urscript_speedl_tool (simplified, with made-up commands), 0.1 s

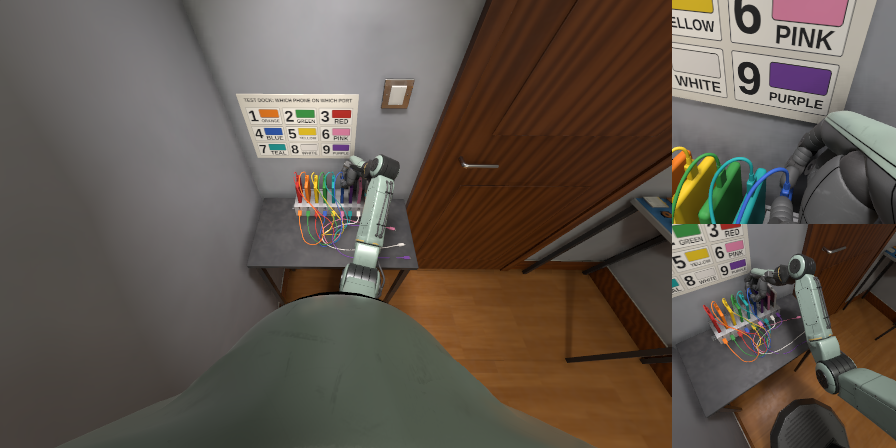R 24 635 660, -50 86 8, 8 -4 100, 3, tips 24 40 128, 26 71 131, 8 54 76, -14 52 67. Base. Camera 1573, 0 82 58, 100 0 0

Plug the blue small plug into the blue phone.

speedl(in_tool([-0.018, 0.008, -0.077, 0.00, 0.00, 0.00]), a=5)
rq_move(244)
set_thumb([0.000, 0.000, 0.000])
set_index([0.000, 0.000, 0.000])
set_middle([0.000, 0.000, 0.000])
set_ring([0.000, 0.000, 0.000])
set_base([0.000, 0.000, 0.00])
